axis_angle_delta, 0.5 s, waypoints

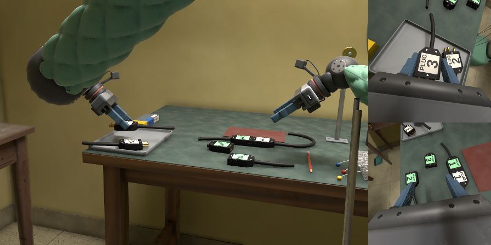R 742 222 930, 10 77 -63, 99 -13 0, 74. L 778 690 865, 11 -71 -69, -99 -15 0, 54. Camera -366 298 1174, 95 17 -25, 18 -98 2

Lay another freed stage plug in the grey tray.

right position: 0.0 0.0 0.0
left position: 0.1 0.0 -2.5; rotation: -0.92 0.37 -0.13 0.1; gripper: 4.0
